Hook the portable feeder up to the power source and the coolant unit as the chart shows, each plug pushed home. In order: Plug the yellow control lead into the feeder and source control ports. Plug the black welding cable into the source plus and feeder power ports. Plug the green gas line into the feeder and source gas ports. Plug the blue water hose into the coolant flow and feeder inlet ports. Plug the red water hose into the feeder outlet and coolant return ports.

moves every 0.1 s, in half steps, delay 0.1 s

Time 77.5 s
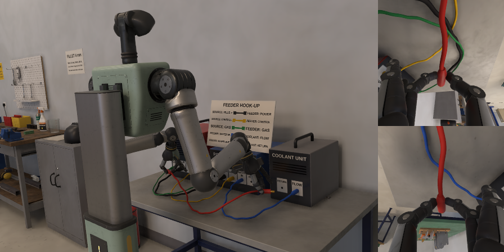C509 R575638630537592487535499594012t500484644i523584643m500514646r477581644e510601561 L472638730490592537407505464013t500518645i523413641m500487646r477422645e390600685

R560494542501468502500t500524488i500501499m500465479 L618496478497530492500t500480491m500529484
R559496540501470502500t500525487i500500499m500463477 L616498475497530492500t500478490m500533481
R556496540503468501500i500498501r500499500 L616498472497530492500t500476488m500536478
R550496531503466501500i500497502 L615498466497532492500t500475487m500537476
R545496523503466501500i500496502 L612500455497534492500
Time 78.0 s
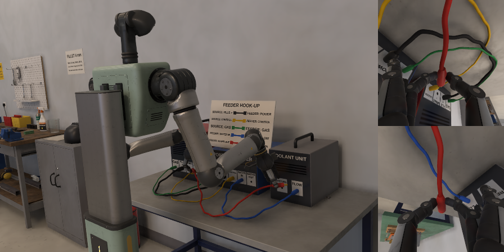C509 R591637642538592499506498600012t500485644i523583643m500514646r477578645e516601573 L505637724505593536401509490012t500517644i523413642m500488646r477423646e413600688

R538498513503466501500i500498501 L607500447497534492500
R531496506503464501500 L604498439497534492500
R526498502502462503500 L600500434497536492500
R523498501501462502500 L599502433497536492500
R521500505503462501500 L597508437497536492500
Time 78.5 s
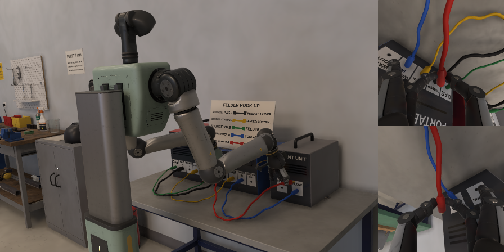C509 R602637646534593514472496596012t500485644i523579645m500514646r477578645e517601583 L535637709521593530404515522012t500517644i523413642m500488646r477423646e433596686

R517504510503460501500 L598518438496540491500
R510508518501460502500 L584530450496542491500
R503510522501460502500 L560536471497538492500
R497510521501464502500 L538540489497534492500
R497510517501472502500 L520540501496526493500
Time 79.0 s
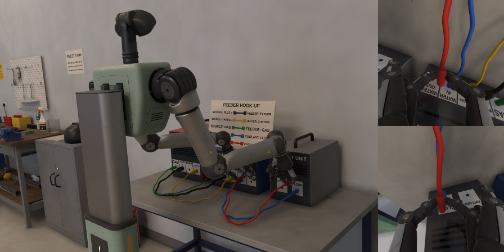C509 R606640650525593527439494579012t500485644i523579645m500514646r477578645e520599592 L560644695535592518419520555012t500517644i523413642m500488646r477423646e448589684

R500508510501482502500 L506536506497518495500
R501506504501492502500t500522489i500499500m500466480 L501526504498510497500
R500504500500496500500t500516493i500498501m500474487r500498501 L497518502499504498500t500478489m500535479
Rt500510496i500497501m500482492r500497501 Lt500483493i500499499m500527486r500501500
Rr500498501 Lt500489496m500518492r500502500
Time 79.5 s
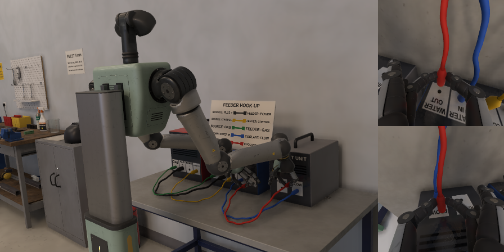C509 R606643653520593531427493568012t500484644i523579645m500514646r477577645e524597594 L564653695541591511429524566012t500517644i523413642m500488646r477423646e451587686

Rt500511496i500499500r500501500 Lr500501500
hold
Li500495497r500499500
hold
R496494501 L496498501
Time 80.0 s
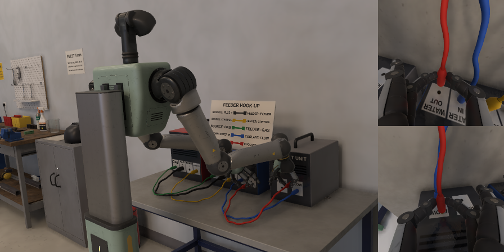C509 R606643653520593531427493568013t500483645i523577646m500514646r477577646e524597593 L563653695541591511429524566013t500518645i523416643m500487646r477424646e450587686

R494494502
hold
hold
hold
hold
L499494503502502499500r500499499
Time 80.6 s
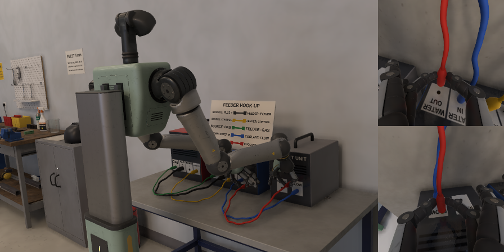C509 R606642653520593531427493568013t500483645i523577646m500514646r477577646e524597594 L563653695541591511429524566013t500518645i523412640m500487646r477423646e450587686

L502492506
L503492508502502499500
L503492508501504497500
L506492508
L506494508502502499500
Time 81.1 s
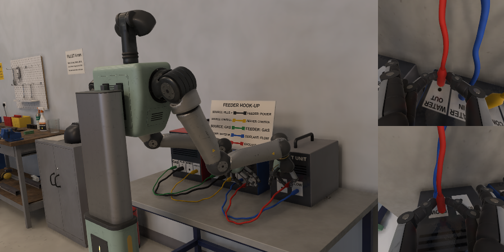C509 R606642653520593531427493568013t500483645i523577646m500514646r477577646e524597594 L565652697542590511431524568013t500518645i523412640m500487646r477423645e451586687

L504494507502502499500
L503496508
L504496509
L506496508
L506496508
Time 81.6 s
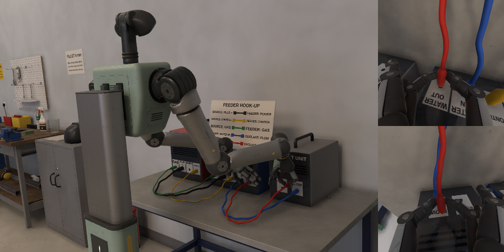C509 R606642653520593531427493568013t500483645i523577646m500514646r477577646e524597594 L567651699543590511432524569013t500518645i523412640m500487646r477423645e453585688

L506496508
L504496507
L506498508t500487495m500521490
L508496512t500484493m500525487
L508496512t500482492m500528485
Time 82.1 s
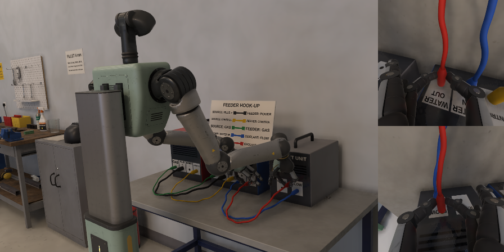C509 R606642653520593531427493568013t500483645i523577646m500514646r477577646e524597594 L569651701542590511432524569013t500518645i523412640m500487646r477423645e455583688

L508496512t500479491m500531482
L509496513t500477489m500534479
L512496514t500475487m500537476
L513494515
L514494517
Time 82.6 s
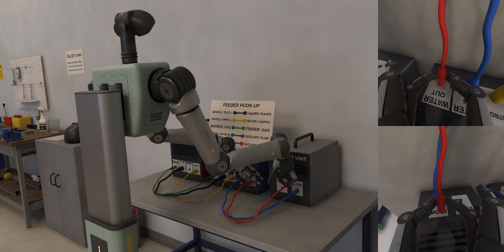C509 R606642653520593531427493568013t500483645i523577646m500514646r477577646e524597594 L570651702542590511432524569012t500517644i523412640m500488646r477423645e458580688

L512496514
L512494514
hold
hold
L504496507t500481491m500529484
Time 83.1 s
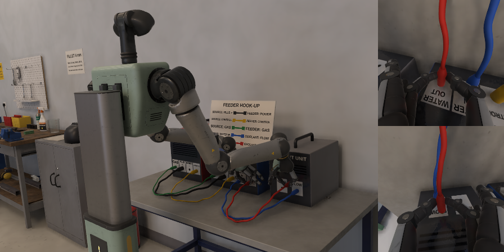C509 R606642653520593531427493568013t500483645i523577646m500514646r477577646e524597594 L570651702542590511432523569012t500517644i523412640m500488646r477423645e459579688

L498496501500500500500t500493498m500511496
L497498499t500501500m500500501
Lm500499500
hold
L496494501t500500499m500500499
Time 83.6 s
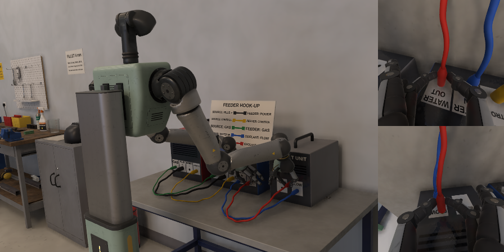C509 R606642653520593531427493568013t500483645i523577646m500514646r477577646e524597594 L570651703541590510432523569016t500519644i523412640m500486647r477423645e458580688

L491476497500498500500t500502500i500499499m500497500r500498499
L483460492501492502500t500507500i500495496m500491500r500491495
R488498508 L463450489503482505500t500512500i500491493m500487500r500486493
R480498516 L442448489504470507500i500491493m500488500r500482489
R471500525 L413454493506462508500t500507500i500492494r500486491
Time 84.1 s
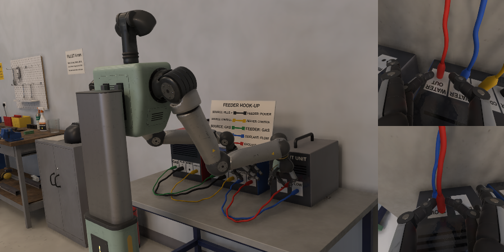C509 R605643654520593531427493568013t500483645i523577646m500514646r477577646e523597594 L565643701538591516425521563033t500527644i523410639m500476646r477412640e454584688

R466504528 L392466501507460510500t500502500i500488490r500490492
R460514534 L380482509507460510500t500500501i500489491r500493495
R461522539 L378492515506464508500
R468532531 L378500523504468509500i500494494
R477536520500500500500 L379504529504470509500i500497497
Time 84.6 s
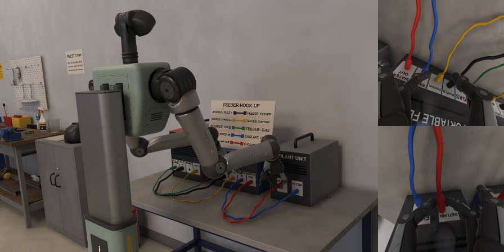C509 R596647663520593531427493568013t500483645i523577646m500514646r477577646e520599592 L535637703524592531407513534042t500531645i523400631m500471646r477398630e434595686

R485532510t500513494i500501500m500481491 L383508531506470508500i500497497
R491526504t500516493m500477489 L383512534506470508500
R494518502t500515494m500478490 L385514537504470507500r500500499
R497512499t500512495i500499500m500482492 L386516539506470508500
L399516537506470508500r500499499
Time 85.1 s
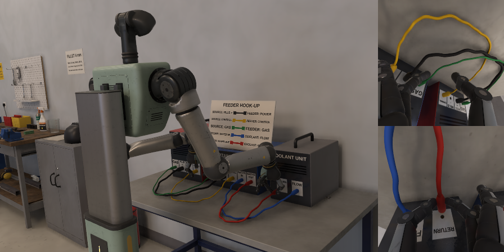C509 R594655665520593531427493568013t500484644i523578645m500514646r477577646e521599587 L504640712509592538400507507042t500531645i523400631m500471646r477399630e411600688

L414516534504472507500
Ri500501500 L434516528503474508500
L453512520502478506500
L472510512503484505500
L482508505502488503500
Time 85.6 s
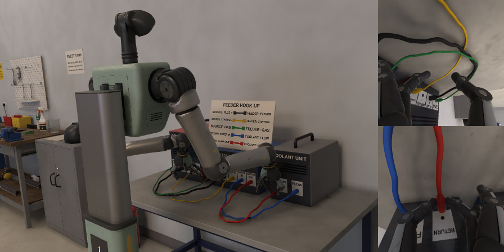C509 R594655665520593531427493568013t500484644i523578645m500514646r477577646e521599586 L485645720494591541401501483042t500531645i523400631m500471646r477397629e398599690

hold
L496500501
hold
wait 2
R501496502
R504494507500502500500
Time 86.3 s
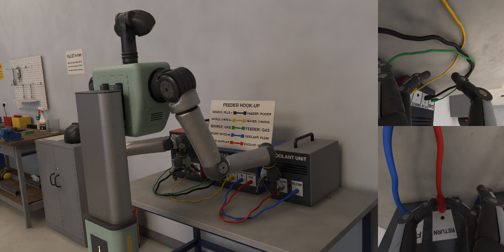C509 R594655665520593531427493568013t500484644i523578645m500514646r477577646e521599586 L484646721491591541402500479042t500531645i523400631m500471646r477397629e398599691

R506492508502502499500
R504492507
R506494506
R506494506
R507496507502502499500
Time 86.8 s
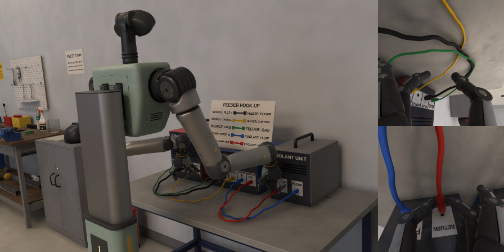C509 R596654667520593531428493569013t500484644i523578645m500514646r477577646e523598588 L484646721491591541402500480042t500531645i523400631m500471646r477397629e398599691

R506496508
R504496507
R506496506
R507498507
R506498508
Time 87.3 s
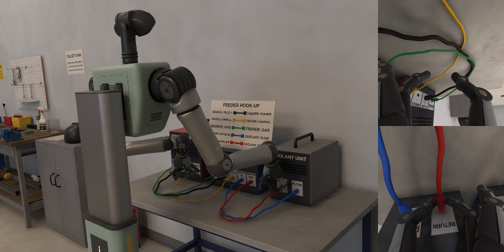C509 R598654669521593532428493569013t500484644i523578645m500514646r477577646e525597589 L484646721491591541402500480042t500531645i523400631m500471646r477397629e398599691

R507498510t500514494m500478490
R510496510t500517493m500475487
R510496510t500520491m500471484
R510496510t500522490m500468482
R511496512t500524488m500465479
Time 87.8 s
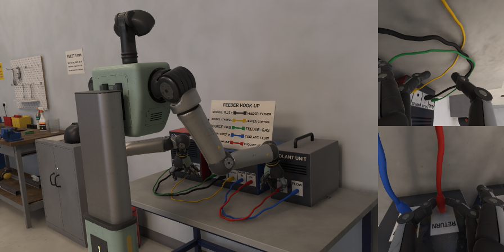C509 R599654671521593531428493569012t500484644i523578645m500514646r477577646e527596590 L484646721491591541402500480042t500531645i523400631m500471646r477397629e398599691

R515496514t500525487m500464478
R516496516
R517494518
R512496514
hold
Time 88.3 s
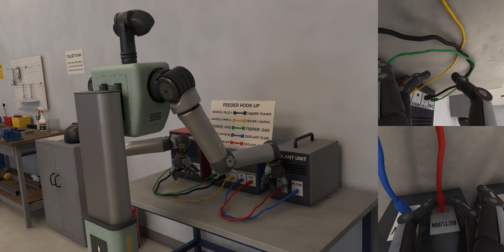C509 R600654672520593531428493569012t500485644i523578645m500514646r477577646e528595592 L483645720491591541402500480042t500531645i523400631m500471646r477397629e398599691

R512496514
hold
R511496512502500499500t500520491m500469484
R506498508t500508497m500487495
R501498502500500500500t500499500m500499500
R500498500m500501500
hold
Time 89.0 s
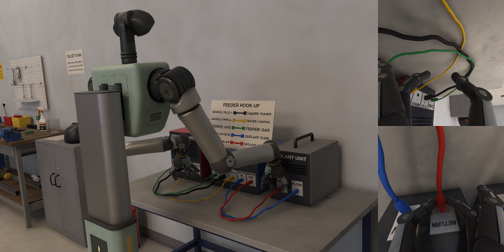C509 R600654672520593530428493569014t500484644i523578645m500515646r477577646e528595592 L484646721491591541402500480042t500531645i523400631m500471646r477397629e398599691

R497498499t500500499
R495496496t500498500m500502500
R491480494500502500500t500493500i500507496m500507500r500507496
R488464489500506500500t500488500i500514492m500512500r500514492
R480450477499516498500i500515491r500519488
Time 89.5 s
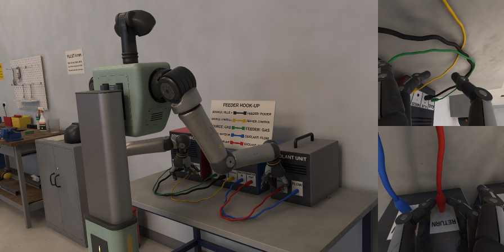C509 R600653672520593530428493569020t500480644i523579645m500518646r477579645e528596592 L484646721491591541402500480042t500531645i523400631m500471646r477397629e398599691

R471446464498528497500t500492501i500515490r500516490
R463452445498538497500i500512491r500512491
R453462428498546497500i500509493 L499498498
R452478414497548495500r500503497
R453492409497548495500
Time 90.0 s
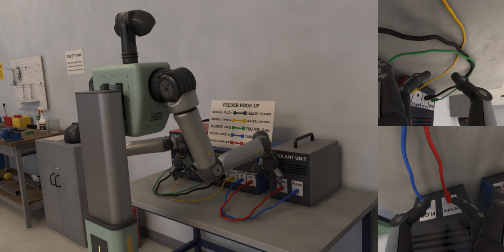C509 R592640659530593522450495587041t500470645i523600632m500528646r477599632e514601586 L484646721491591541402500480042t500531645i523400631m500471646r477397629e398599691

R460504409497548495500i500501499
R466514414497548495500i500501499
R473518429498544497500
R483518446498536497500
R488514465498530497500
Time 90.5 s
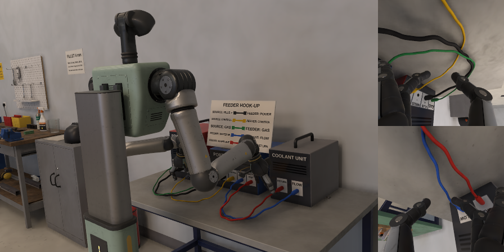C509 R582642636540592504493499600042t500469645i523602629m500529646r477599632e509601561 L484646721491591541402500480042t500531645i523400631m500471646r477397629e398599691

R493512478498524497500
R495510489499518498500r500504496
R497508492498512501500
hold
hold
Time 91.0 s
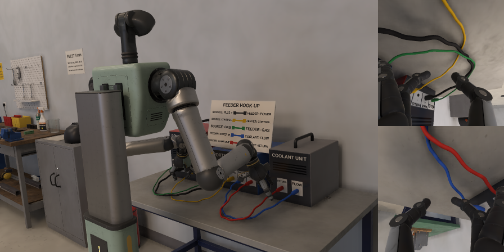C509 R581646630541591494514500599042t500469645i523602629m500529646r477599632e514598554 L484646721491591541402500480042t500531645i523400631m500471646r477397629e398599691

hold
hold
hold
hold
hold
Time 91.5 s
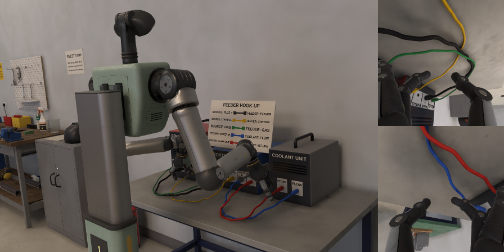C509 R581646630541591494514501599042t500469645i523602629m500529646r477599632e514598555 L484646721491591541402500480042t500531645i523400631m500471646r477397629e398599691

hold
hold
hold
hold
hold
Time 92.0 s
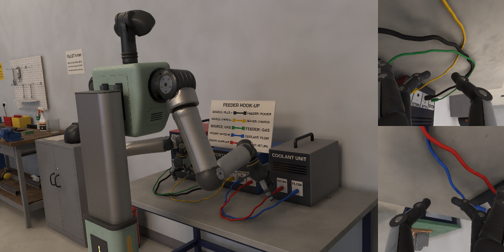C509 R581646630541591494514501599042t500469645i523602629m500529646r477599632e514598555 L484646721491591541402500480042t500531645i523400631m500471646r477397629e398599691

done
